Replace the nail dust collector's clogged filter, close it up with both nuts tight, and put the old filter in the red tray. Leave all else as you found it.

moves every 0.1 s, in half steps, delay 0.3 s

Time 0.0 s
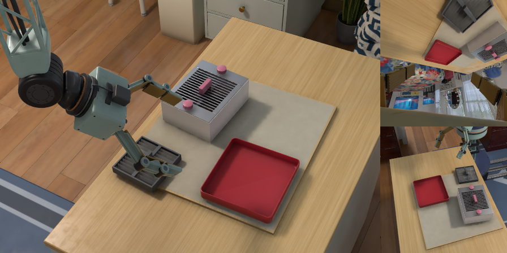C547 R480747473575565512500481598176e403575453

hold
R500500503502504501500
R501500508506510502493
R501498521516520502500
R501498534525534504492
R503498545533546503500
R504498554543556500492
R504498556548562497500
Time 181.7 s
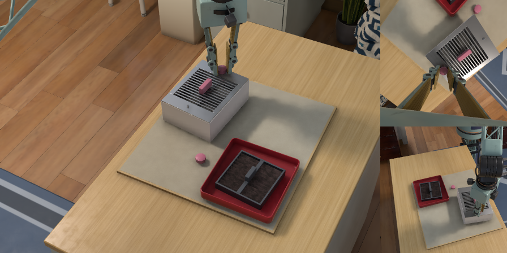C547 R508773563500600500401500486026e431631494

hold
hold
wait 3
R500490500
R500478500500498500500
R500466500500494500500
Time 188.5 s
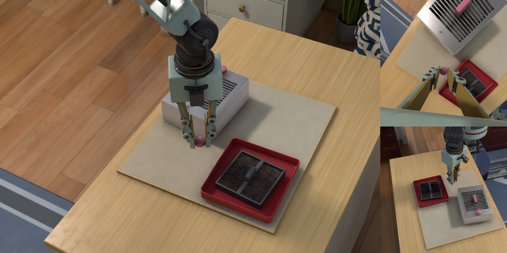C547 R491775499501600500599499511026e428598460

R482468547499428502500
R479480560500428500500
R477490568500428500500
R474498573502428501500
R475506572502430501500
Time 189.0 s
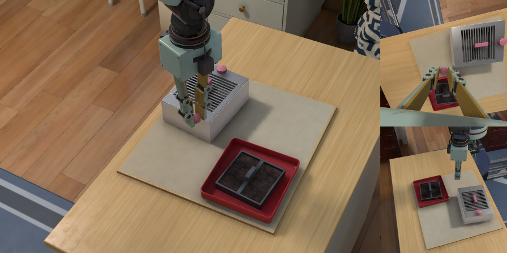C547 R488761507500600500572500569026e420592461

R478510561502436501500
R483514548503446500500
R491516528503462500500
R495514514503478500500
R496510505502490501500
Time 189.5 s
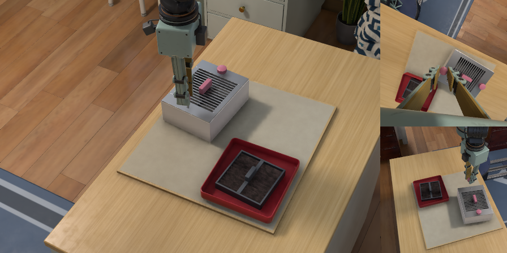C547 R482761524500600499517501599026e416595472

hold
hold
hold
hold
hold
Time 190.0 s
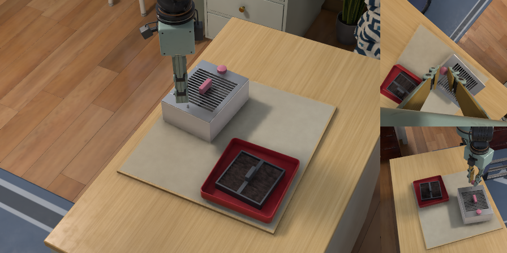C547 R480764528500600500497500600026e416597474

hold
R503502500
R504506501
R506508499
R506508499
R507508501501500498500
R507508501
R507510501
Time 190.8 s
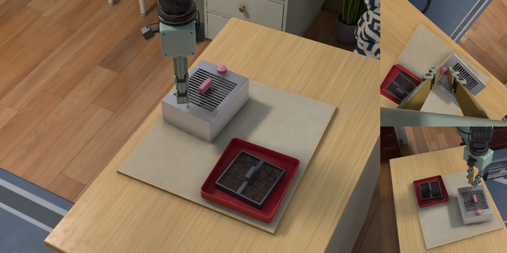C547 R481765528500600500497500600026e417597475

R507508501
R507510501
R506508499
R504510501
R503512500
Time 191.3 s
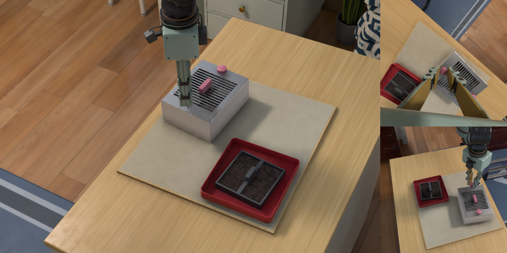C547 R483767528500600500497500600026e418599475

R500510500500498500500
R500506500500492500500
R500504500500484500500
R500506500500478500500
R500506500500472500500
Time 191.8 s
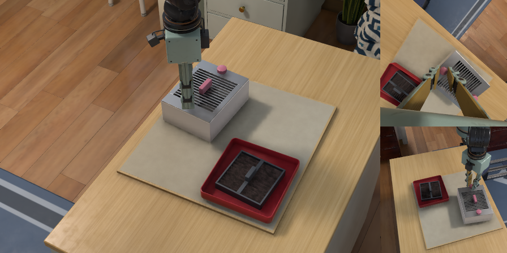C547 R484770528500600500497500600026e420601476

R500504500500468500500
R500504500500466500500
R500504500500470500500
R500504500500478500500
R500502500500484500500
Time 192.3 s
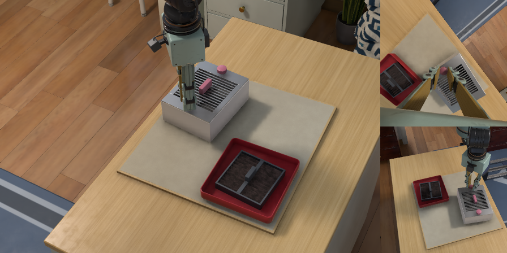C547 R484771528500600500475500597026e420602476

R500504500500488500500
R500504500500492500500
hold
hold
R500504500500532500500
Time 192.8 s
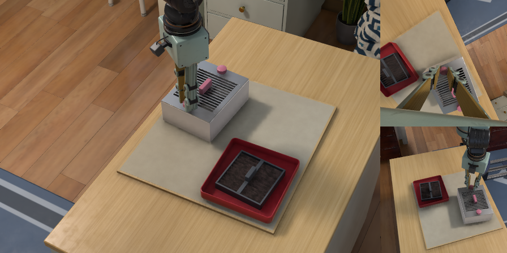C547 R484772528500600500459500591026e421602476

R500504500500566500500
R500504500500584500500
R500504500500584500500
R500504500500586500500
R500504500500586500500
